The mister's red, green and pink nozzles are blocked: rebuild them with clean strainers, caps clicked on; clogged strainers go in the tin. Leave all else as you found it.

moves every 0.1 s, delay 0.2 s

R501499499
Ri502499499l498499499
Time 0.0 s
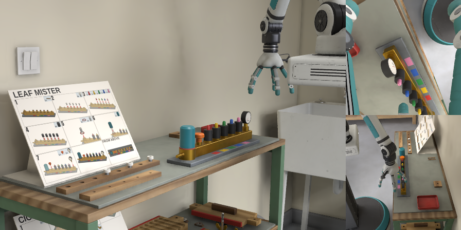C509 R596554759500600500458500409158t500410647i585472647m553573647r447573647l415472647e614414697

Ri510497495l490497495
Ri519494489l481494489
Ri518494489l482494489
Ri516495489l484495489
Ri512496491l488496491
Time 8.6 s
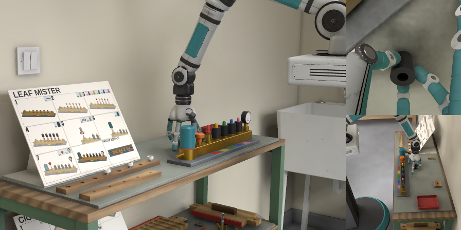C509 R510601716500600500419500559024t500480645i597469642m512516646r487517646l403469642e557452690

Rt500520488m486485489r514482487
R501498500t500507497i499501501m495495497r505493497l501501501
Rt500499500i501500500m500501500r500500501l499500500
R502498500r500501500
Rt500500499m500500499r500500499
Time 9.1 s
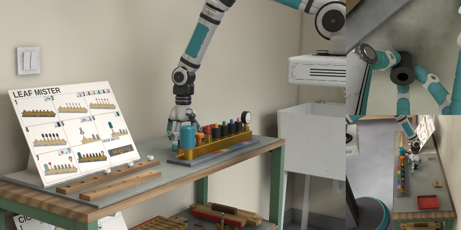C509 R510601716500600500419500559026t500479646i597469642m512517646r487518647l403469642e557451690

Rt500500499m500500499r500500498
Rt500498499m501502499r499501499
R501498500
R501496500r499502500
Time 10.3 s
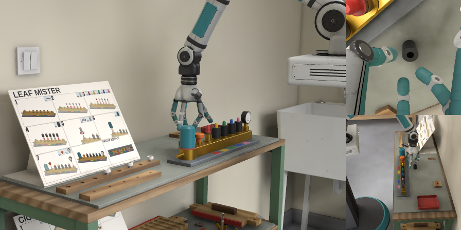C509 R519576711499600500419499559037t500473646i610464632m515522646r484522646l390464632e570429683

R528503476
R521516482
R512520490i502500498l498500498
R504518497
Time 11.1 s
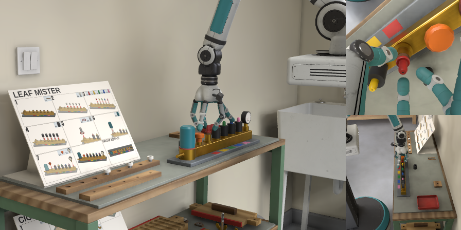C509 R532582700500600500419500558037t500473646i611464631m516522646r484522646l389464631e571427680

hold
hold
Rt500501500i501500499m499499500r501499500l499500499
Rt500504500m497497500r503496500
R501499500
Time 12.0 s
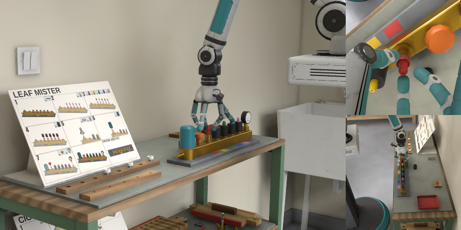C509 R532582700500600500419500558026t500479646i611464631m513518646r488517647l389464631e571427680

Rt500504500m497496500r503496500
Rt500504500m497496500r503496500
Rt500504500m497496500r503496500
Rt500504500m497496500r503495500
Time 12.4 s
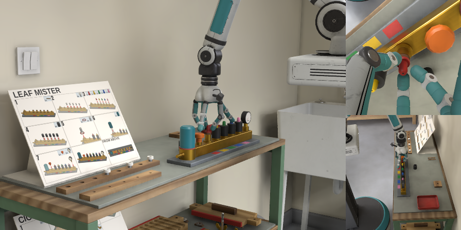C509 R532582700500600500419500558016t500484646i611464631m510513647r491513647l389464631e571427680

Rt500504500m497496500
Rt500501500m499499500r501499499
Rt500504497i501500499m498497497r503496496l499500499
Rt500508494i498501502m495494495r505493494l502501502
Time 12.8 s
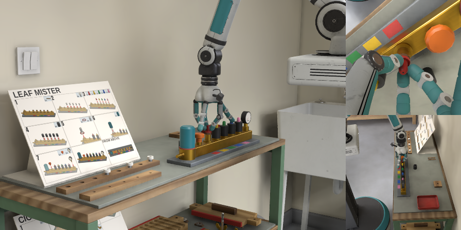C509 R532582700500600500419500558009t500487647i611464631m508510647r493510648l389464631e571427680

Rt500510493i495502505m494493494r506492494l505502505
R501498501t500508496i493502506m496495497r505494496l507502506
R501490501t500507497i493502505l507502505
R500482504i494501504l505501504
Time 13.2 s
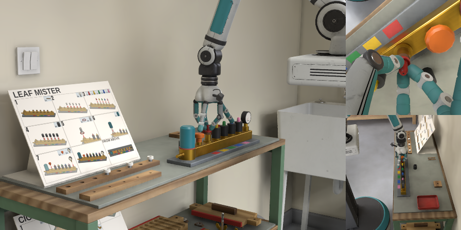C509 R532582700500600500419500558007t500488645i606466635m507509646r493509646l394466635e571427680

R494479511t500507496i496501503m496495496l504501503
R487482520i494502504l505501503
R477494526i495502503l502501501
R468509527i498501501l501500500
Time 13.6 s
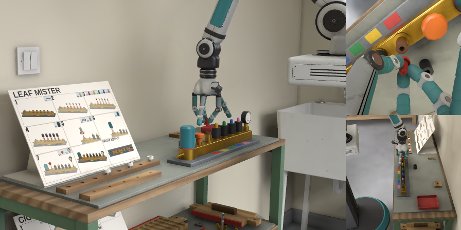C509 R528573706500600500419500558007t500488646i598468641m507510646r493509646l401468641e575423680

R465523523i498501501l503501502
R468531518i497501502m496495497l505502503
R477534511t500508495m495494496r505493495
R485532506t500509495m495493496r506492495
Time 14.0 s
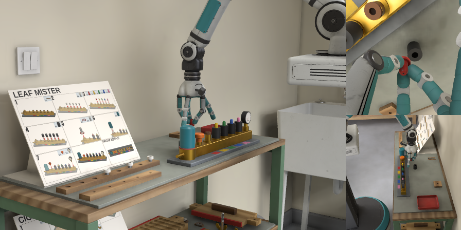C509 R513585715501600500419501558007t500488646i595469643m507510646r493509646l405469643e565436686

R494523502t500510494i499500500m494492495r506491494l502501501
R499513500l502500501
R501505500
R502501500i498501501l502500501
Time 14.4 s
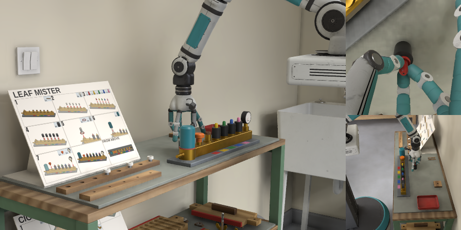C509 R510593716500600500419500558007t500488645i593470644m507509646r493509646l407470644e559446689

Rt500507496i497501501m496495496r504494496
hold
Rt500505497m497496497r503496497
Rt500502499i501500500m499499499r501498499
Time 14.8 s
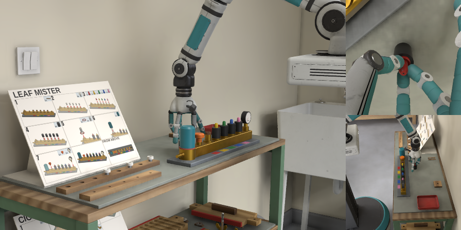C509 R510594716500600500419500558007t500488645i590471645m507510646r493509646l408470644e559446689

R501498500t500500499i502499499m500500501r500501500l499500500
Rt500499500m500501500
Rr500501500
Rt500499500m501501499r499501499l501500500
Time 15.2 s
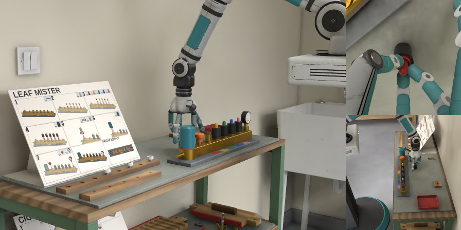C509 R510594716500600500419500558010t500486646i592470644m508511647r493510647l407470644e559446689

Rt500497500m502502500r498502500
Rt500493500i507498496m504506500r495506500l493498496
Rt500492501i514496492m505507501r495507501l488496492
R501498500i515495490l488496492
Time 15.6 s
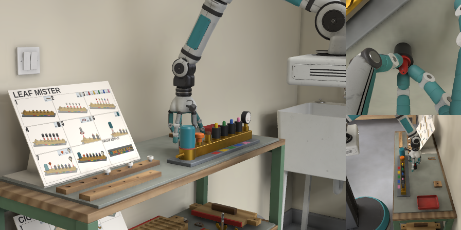C509 R510594716500600500419500558019t500481646i595469642m510514646r490514646l404469643e559446689

R501496500i512496491l490497493
R501487500i505498496r499502500l490497492
R503476500t500499500i507498494l492498493
R511465496i504499497
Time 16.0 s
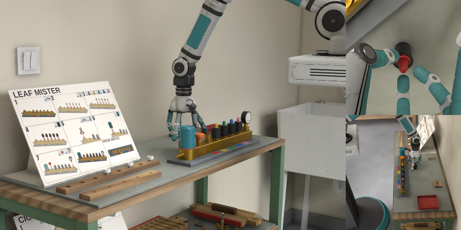C509 R510590716500600500419500558029t500477647i608465633m513518647r487518647l391465633e560444688

R520459491i503499497
R529463483l496499496
R534474477
R531488476
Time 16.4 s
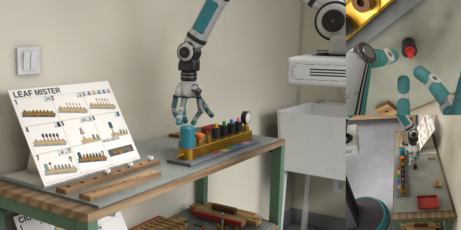C509 R520574711499600501419499558030t500477647i612464630m514518647r487519647l390465632e570429683

R526500479
R521509483
R516513486
R511518491
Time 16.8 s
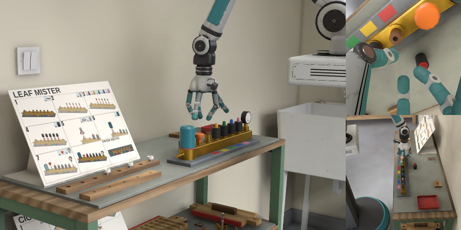C509 R529574703500600501419499558030t500477647i612463629m514518647r487519647l390465632e574423679

R507522495
R503521498
R501517500
R501509501
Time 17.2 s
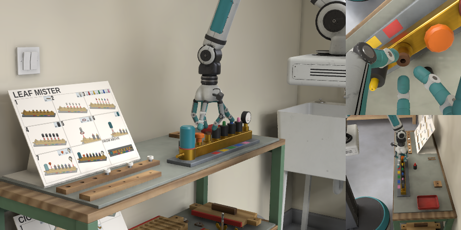C509 R532583700500600500419500558030t500477647i612463629m514518647r487519647l390465632e570428681

hold
R502499500
hold
hold
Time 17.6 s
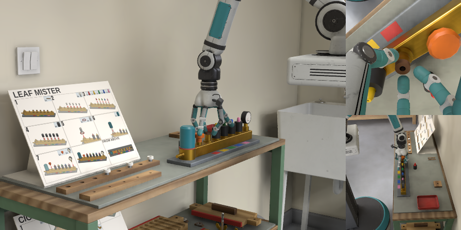C509 R532586700500600500419500558030t500477647i612463629m514518647r487519647l390465632e568430681

hold
R501500500t500503500m498497500r502497500l497499497
R501501500t500505500m497496500r503496500
Rt500505500m497496500r503496500
Rt500505500m496495500r503495500
Rt500505500r503495500
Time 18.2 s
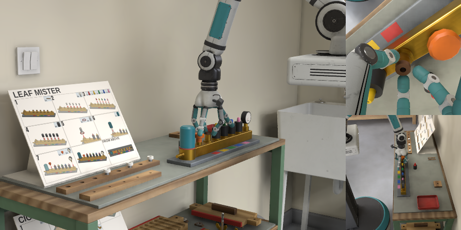C509 R532586700500600500419500558022t500481647i612463629m511515647r489516647l390465632e568430682

Rt500503498m498497498r502497498
Rt500507496i496501503m496494496r504494496l500499499
Rt500511493i494502505m494491493r506491493l503501502
Rt500512493i494502505m494491494r506491494l505501504
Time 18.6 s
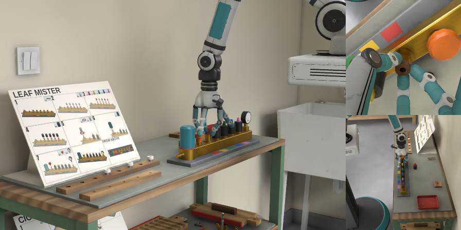C509 R532586700500600500419500558017t500483647i612464630m510513647r490514647l390465632e568430682

R501498500i494502505l505501504
R501488500t500510495i494502505m496495497r504493496l503501502
R501478502t500507496i494502504m497496498r503494497l502501501
R502472510i494502504l501501501
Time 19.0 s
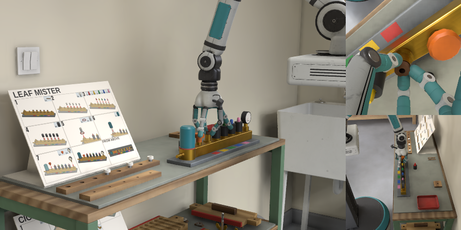C509 R532585700500600500419500558015t500484646i604466636m509512646r491513646l399467639e569429681

R503472521i494502504l504501502
R504478537i493502504l504501503
R505486549i493502504r503493496l503501502
R507495554i494502503l502501501
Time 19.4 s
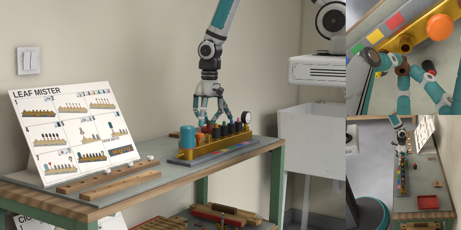C509 R533573709500600500419500558015t500484646i597468641m509512646r491513646l402468641e577423682

R509502555t500509495i495502503m495495496r504492495l498500499
R509507555t500508496m496495497r503493496
R509510554t500509495m495494496r504492495
R510512553t500511495m495493496r505491495
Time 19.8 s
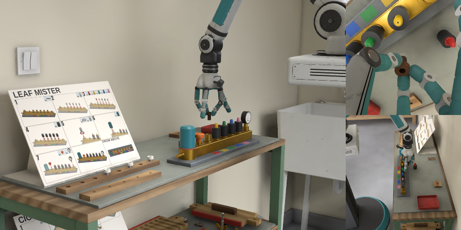C509 R535573730500600500419500558015t500484646i591470645m509512646r491513646l405469643e580428694

R510511553t500511494m495493495
R510510553
R510510553r505490494
R510510553t500510495m496494497r504491495
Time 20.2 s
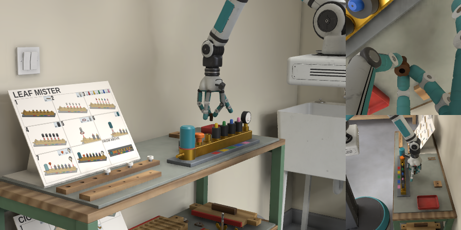C509 R539579757500600499419500558014t500484646i589471645m508512645r491513646l401468641e581438707

R509509553t500507496m497496498r503493496
R509509553t500509495r504492495
R510510553t500510494m496494496r504491495
R510511551t500511493m495493495r505490494
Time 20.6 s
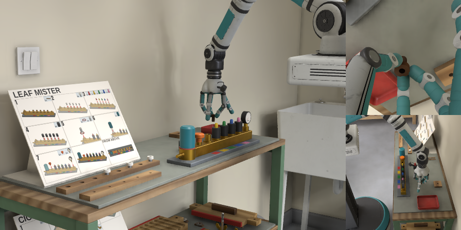C509 R543584781500600499419500558015t500484646i589471645m509512646r491513646l401468641e584451719

R508510547t500511494
R506507536
R505505523t500509495m497495497r504491495
R502502510t500508496m498496498r503492496
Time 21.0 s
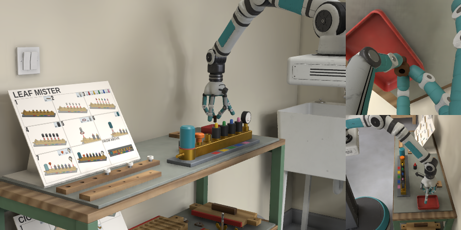C509 R546588800500600499419500558014t500484645i589471645m508512645r491513646l401468641e587468728

R501499502m498497498r503493496
hold
hold
hold
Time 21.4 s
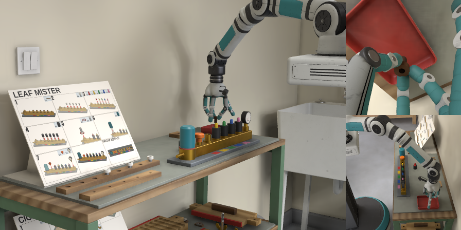C509 R547589804500600500419500558015t500484646i589471645m509512646r490513646l401468641e587470729

hold
R500499498
R499498498
R499498498
hold
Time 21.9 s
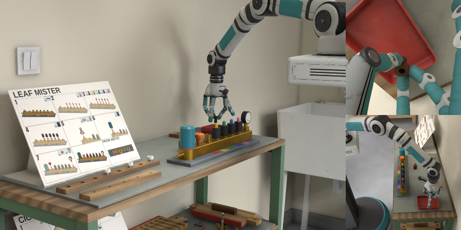C509 R547589804500600500419500558015t500484646i589471645m509512646r490513646l401468641e587470728

hold
hold
R498506502
R496514505
R496520504
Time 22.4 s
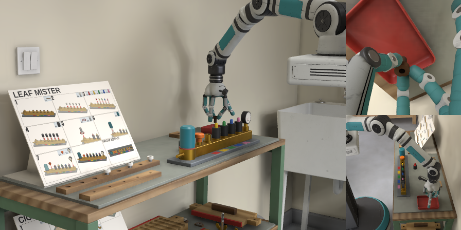C509 R546591805500600500419500558015t500484646i589471645m509512646r490513646l401468641e587472729

R498520501
R500515500
R501508499
R501503499
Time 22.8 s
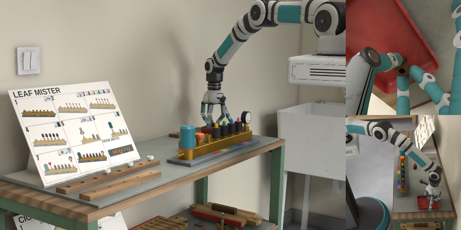C509 R545599806500600500419500558015t500484646i589471645m509512646r490513646l401468641e586481730

hold
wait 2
Rt500506497m499497499r503494497
R500498498t500502499m500499500r501498499
Rt500499500m500501500r500501500l499500500
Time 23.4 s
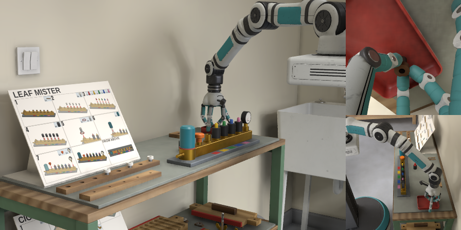C509 R545600806500600500419500558015t500484646i589471645m509512646r490513646l401468641e586482730

R501498499
Rt500499500m500501500r499501500
Rm501501500
R500498499t500497500m502502500r498502500l501500501
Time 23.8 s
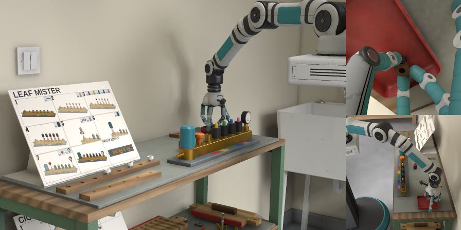C509 R545600806500600500419500558018t500482646i589471645m509513646r490514646l401468641e586482730

R500495498t500496500m502503500r497503500
R501486498i507498496m503504500l497499498
R500478497t500498500i513496492l493497494
R496480489t500499500i514495491r499502500l494498496
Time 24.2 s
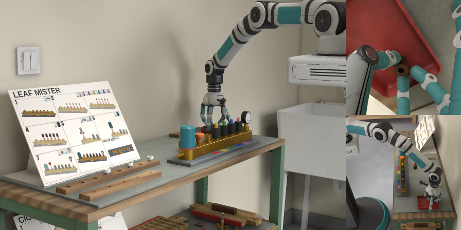C509 R545597806500600500419500558025t500478646i590471645m511516646r487517646l401468640e586479730

R490486477t500499500i514495490l491497492
R483490464i511496492m501501500
R478491454i508497493l493498494
R477492449500499500500i505499496l495498496
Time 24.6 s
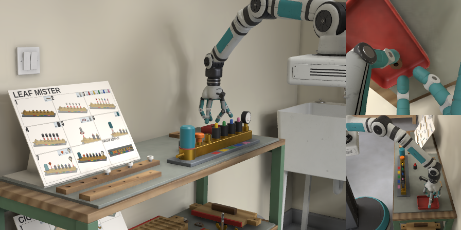C509 R541591797500600500419500558029t500477646i608465634m513518646r486519646l392465634e583468726

R477493449499498500500
R477494449499498500500i503499497
R476495449500498500500i502499498
R476495449500498500500l499500499
